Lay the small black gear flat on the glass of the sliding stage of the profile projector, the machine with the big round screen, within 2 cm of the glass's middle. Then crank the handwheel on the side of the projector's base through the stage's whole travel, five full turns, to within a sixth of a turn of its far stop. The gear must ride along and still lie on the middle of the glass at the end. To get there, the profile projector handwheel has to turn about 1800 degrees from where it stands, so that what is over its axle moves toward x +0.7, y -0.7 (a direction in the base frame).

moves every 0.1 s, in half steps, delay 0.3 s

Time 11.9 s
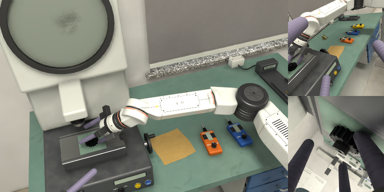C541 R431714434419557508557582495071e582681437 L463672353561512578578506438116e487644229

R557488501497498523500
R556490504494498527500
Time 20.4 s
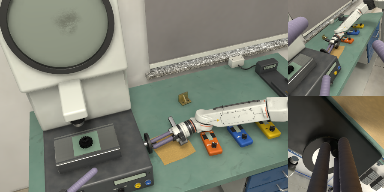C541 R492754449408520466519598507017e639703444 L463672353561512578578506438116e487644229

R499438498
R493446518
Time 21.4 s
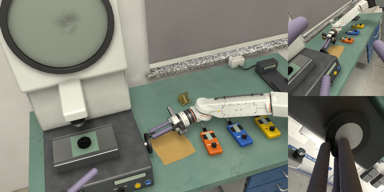C541 R490740456409520465519598507017e636699445 L464672353561512578578506438116e487644229

R512540449
R516518438
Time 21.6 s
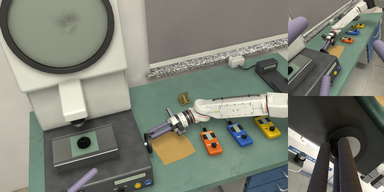C541 R490746458408519466518598507017e634701445 L463672353561512578578506438116e487644229

R517492435
R515470441
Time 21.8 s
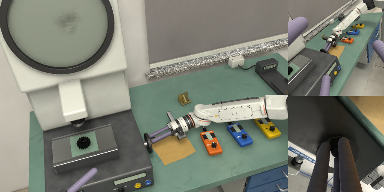C541 R490752455408520466519598507017e636702445 L463672353561512578578506438116e487644229

R511452460
R505440481
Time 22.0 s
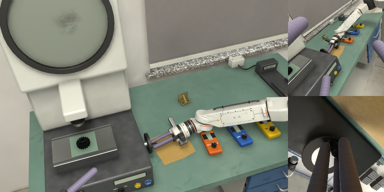C541 R492754449408521466520598507017e639702444 L463672353561512578578506438116e487644229

R497440503
R493448523
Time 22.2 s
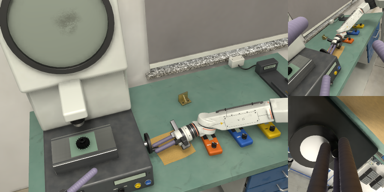C541 R494750444408521466520598507018e643701443 L463672353561512578578506438116e487644229

R487462541
R483482551
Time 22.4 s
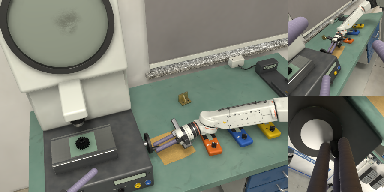C541 R494743443408521466520598507017e644700443 L463672353561512578578506438116e487644229

R484504553e461502511
R484528549e461510511
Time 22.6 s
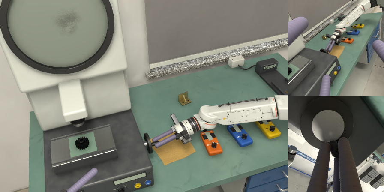C541 R493739446409521465520598507018e642699443 L463672353561512578578506438116e487644229

R489546533e465514509
R495560513
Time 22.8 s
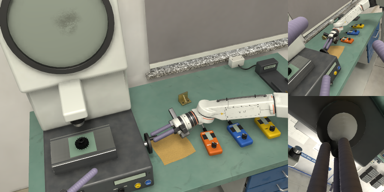C541 R491738452409521465520598507017e639699444 L464672353561512578578506438116e487644229

R502562490
R510556467
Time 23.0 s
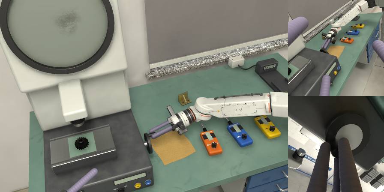C541 R490741457409520465519598507017e636700445 L464672353561512578578506438116e487644229

R514536448
R517516435
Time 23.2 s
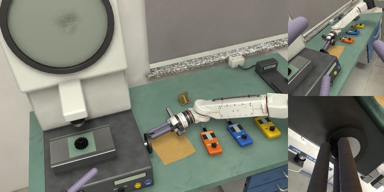C541 R489747458408519465518598507017e634702445 L463672353561512578578506438116e487644229

R518488437
R516466443
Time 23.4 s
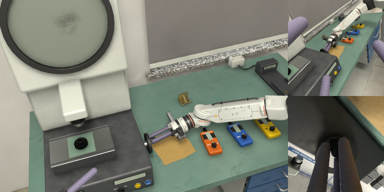C541 R490752455408520466519598507018e636703445 L463672353561512578578506438116e487644229

R510450463
R503440483
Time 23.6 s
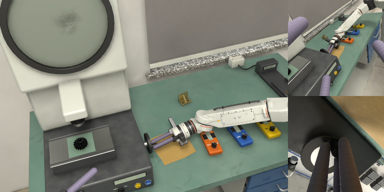C541 R492753448408520466519598507017e640703444 L463672353561512578578506438116e487644229

R497440508
R492450526
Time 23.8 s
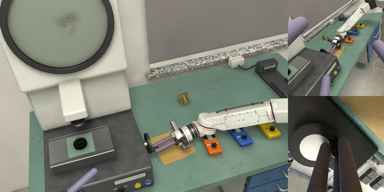C541 R494749443408521466520598507017e643702443 L463672353561512578578506438116e487644229

R486468543
R483484551
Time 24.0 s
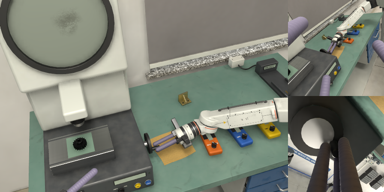C541 R494743443408521466519598507017e644700442 L464672353561512578578506438116e487644229

R483510551
R485530546
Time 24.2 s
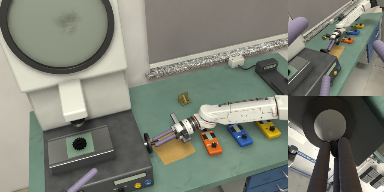C541 R493738446409521465520598507017e642699443 L463672353561512578578506438116e487644229

R491540530
R497538512
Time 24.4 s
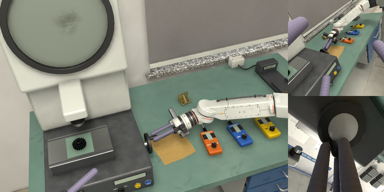C541 R491738452409521465519598507017e639699444 L464672353561512578578506438116e487644229

R499526503
hold
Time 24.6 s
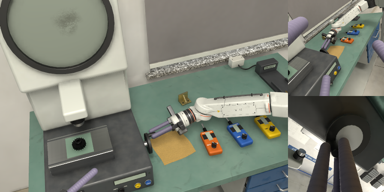C541 R490741457409520465519598507017e636700445 L464672353561512578578506438116e487644229

hold
hold
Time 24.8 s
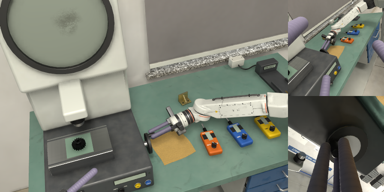C541 R490744458408520465518598507017e635700445 L463672353561512578578506438116e487644229

R501510497501500497538
R504510498
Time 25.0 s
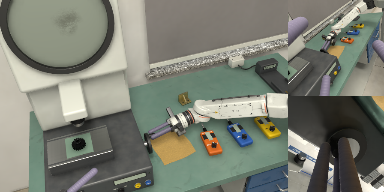C541 R490744458408519465518598507017e635700445 L463672353561512578578506438116e487644229

hold
R506510499
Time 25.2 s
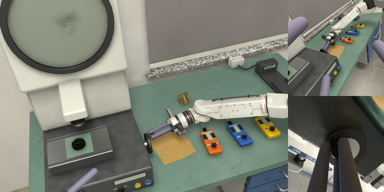C541 R490744458408519465518598507017e635701445 L463672353561512578578506438116e487644229

R521502502
R539494505
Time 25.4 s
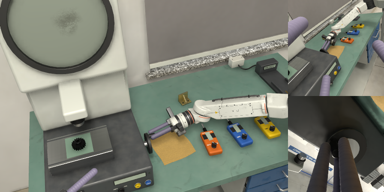C541 R490745458408520465519598507036e635701445 L463672353561512578578506438116e487644229

R554476503
R558456494
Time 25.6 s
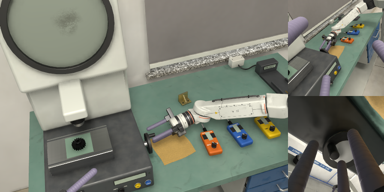C541 R491746458408521465519598507055e636701444 L463672353561512578578506438116e487644229

R553440485
R544436481
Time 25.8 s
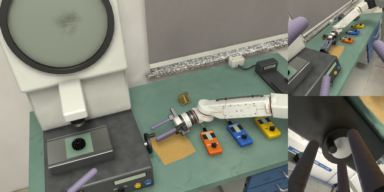C541 R497744459408521466519598507055e642701443 L463672353561512578578506438116e487644229

R531448482
R520464487
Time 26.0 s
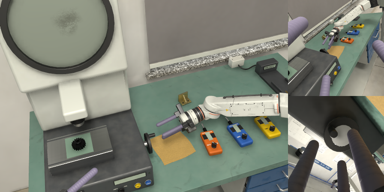C541 R503737458408521466519598507055e649701441 L464672353561512578578506438116e487644229

R509482491
R503492497
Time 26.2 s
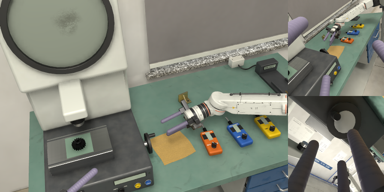C541 R507731456408521466520598507055e654702439 L464672353561512578578506438116e487644229

hold
hold
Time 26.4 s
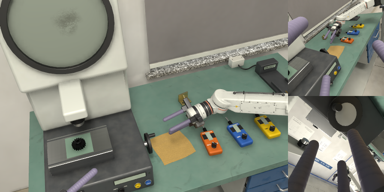C541 R508729456408521466520598507055e656702438 L463672353561512578578506438116e487644229

R501498497
hold
hold
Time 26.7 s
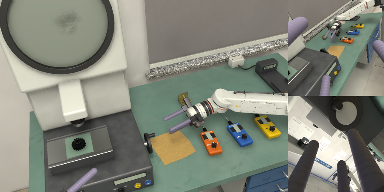C541 R508729456408521465519598507055e656702438 L463672353561512578578506438116e487644229

R498498496
hold
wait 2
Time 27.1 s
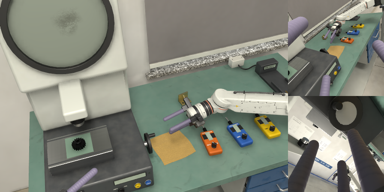C541 R508729456408521465519598507055e656702438 L463672353561512578578506438116e487644229

hold
hold
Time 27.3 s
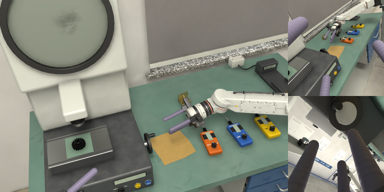C541 R508730456409521465519598507055e656702438 L463672353561512578578506438116e487644229

hold
hold
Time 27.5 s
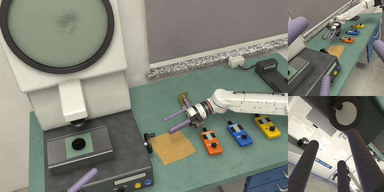C541 R508730456409521465519598507055e656702438 L463672353561512578578506438116e487644229

hold
hold
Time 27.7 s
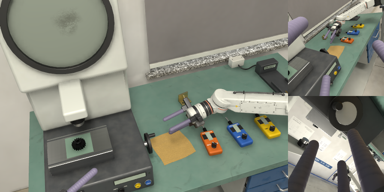C541 R508730456408521465519598507055e656702438 L463672353561512578578506438116e487644229

hold
hold
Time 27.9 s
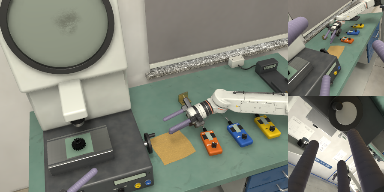C541 R508730456408521465519598507055e656702438 L463672353561512578578506438116e487644229

done
